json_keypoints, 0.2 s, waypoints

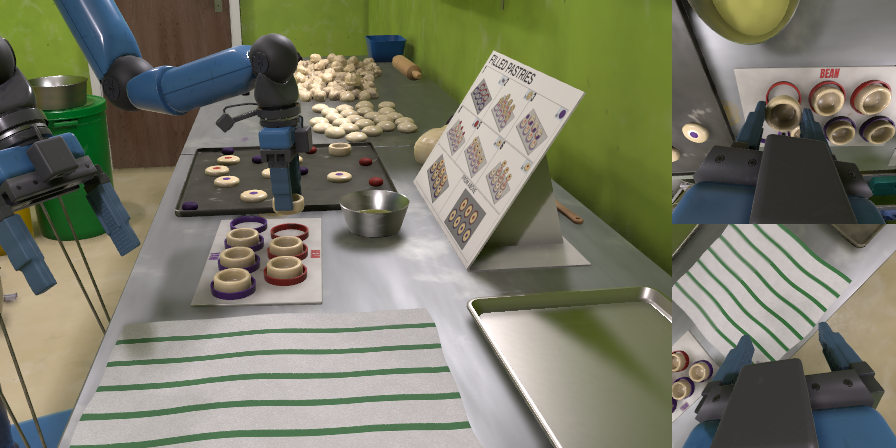R 395 -479 171, 50 -27 -82, -48 -88 0, 94. L 539 -18 74, 6 0 -100, -12 -99 -1, 50. Base. Camera 681 -1099 456, -5 93 -37, 100 5 -1
{"right": {"points": [335.0, -445.9, 269.7, 422.0, -428.5, 170.8, 367.4, -528.6, 170.9]}, "left": {"points": [531.7, -17.3, 194.2, 534.8, -52.3, 74.3, 543.5, 17.3, 74.6]}, "base": [0.0, 0.0, 0.000]}

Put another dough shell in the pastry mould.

{"right": {"points": [334.9, -445.9, 269.8, 421.8, -428.4, 170.9, 367.2, -528.5, 170.9]}, "left": {"points": [531.9, -17.3, 184.9, 535.0, -52.2, 64.9, 543.7, 17.0, 65.3]}, "base": [0.0, -0.1, 0.000]}
